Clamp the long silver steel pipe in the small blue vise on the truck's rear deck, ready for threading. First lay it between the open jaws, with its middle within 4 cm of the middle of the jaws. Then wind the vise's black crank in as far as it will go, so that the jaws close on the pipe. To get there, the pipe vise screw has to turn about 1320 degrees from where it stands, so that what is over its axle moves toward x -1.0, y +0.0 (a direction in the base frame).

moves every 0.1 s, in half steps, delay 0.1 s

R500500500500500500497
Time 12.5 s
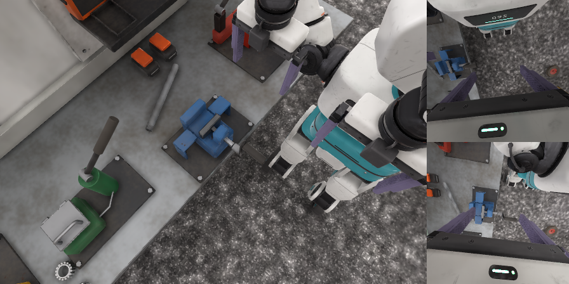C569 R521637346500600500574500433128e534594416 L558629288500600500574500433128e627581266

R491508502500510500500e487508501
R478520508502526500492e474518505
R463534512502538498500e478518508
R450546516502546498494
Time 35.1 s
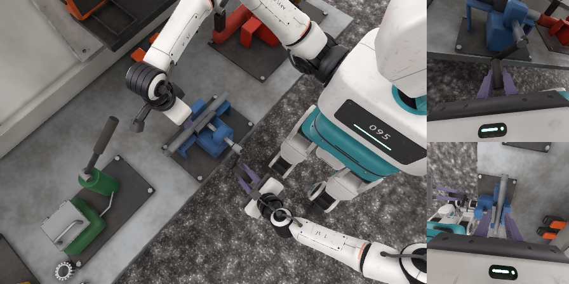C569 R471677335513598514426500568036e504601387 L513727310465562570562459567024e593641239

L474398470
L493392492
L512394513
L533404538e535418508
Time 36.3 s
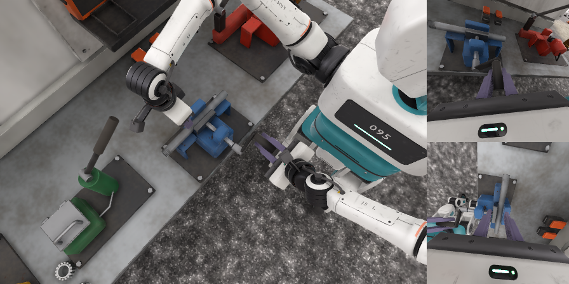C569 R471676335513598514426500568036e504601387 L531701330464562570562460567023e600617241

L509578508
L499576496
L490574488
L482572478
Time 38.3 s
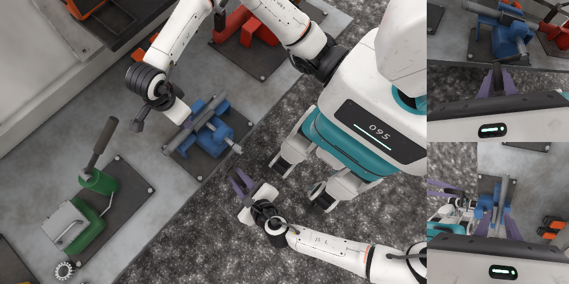C569 R471677335513598514426500568036e504601387 L508718305465563570562459567023e594636239

L496488491
hold
hold
L502500500500500500500
hold
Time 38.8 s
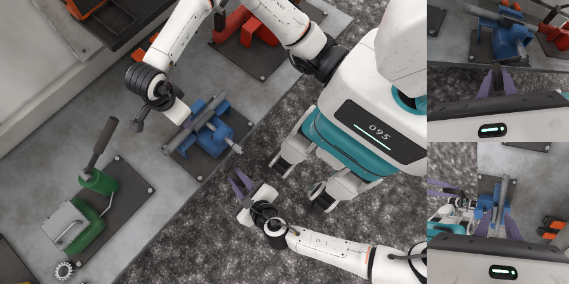C569 R471677335513598514426500568036e504601387 L508717305466563570562459567023e593636239

hold
hold
L502500500500500500540
hold
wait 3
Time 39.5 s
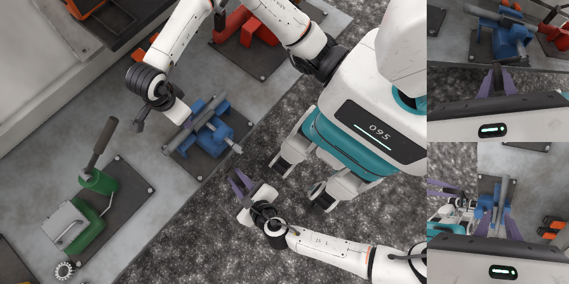C569 R471677335513598514426500568036e504601387 L508717305466563570562459567025e593636239

hold
hold
hold
L502492490
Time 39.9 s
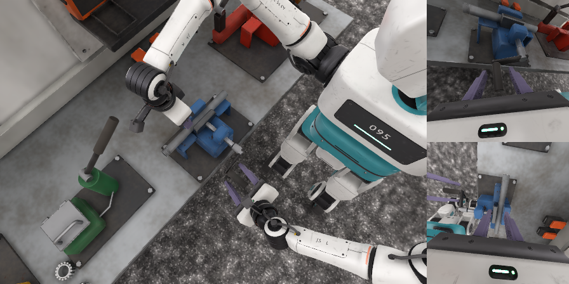C569 R471677335513598514426500568036e504601387 L508717305466563570562459567063e593636239

L508472471500498502500
L517454450
L527444438
L535438434
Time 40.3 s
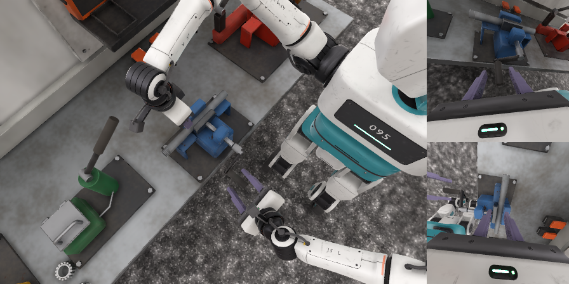C569 R471677335513598514426500568036e504601387 L511710297464562569562460568063e598632236

L535436432
L534444438e547464481
L526458452e535472489
L517472469e522484492
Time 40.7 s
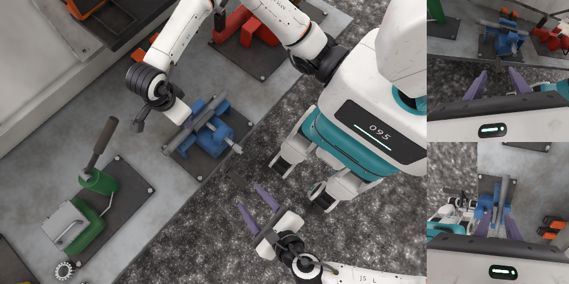C569 R471677335513598514426500568036e504601387 L519696282464562569562460568063e611623229

L507486485e509494496
Le502496500
hold
hold
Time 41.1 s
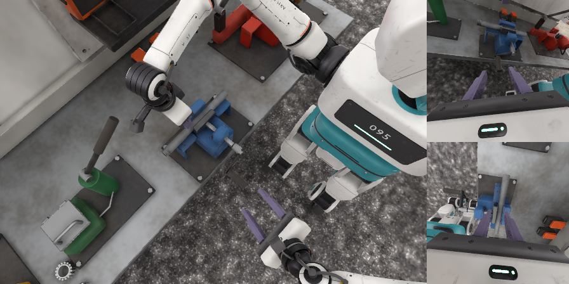C569 R471676335513598514426500568036e504601387 L520695280465562570562460568063e612621229

hold
hold
hold
hold
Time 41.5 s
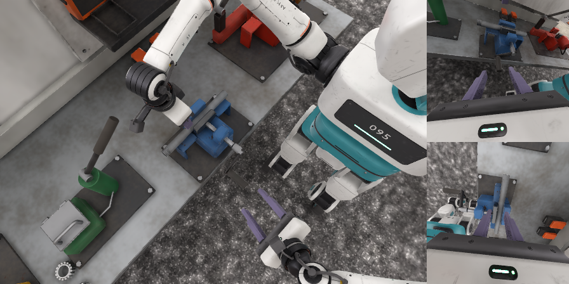C569 R471677335513598514426500568036e504601387 L520695280465562570562460568063e612621229

hold
hold
hold
hold
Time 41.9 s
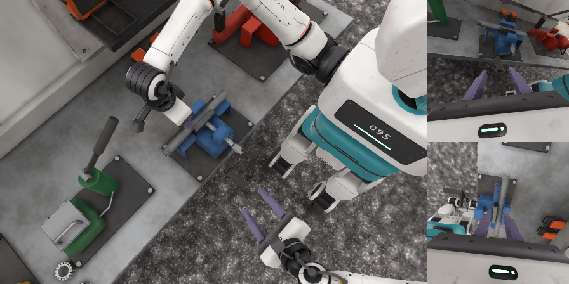C569 R471677335513598514426500568036e504601387 L520695280465562570562460568063e612621229

done
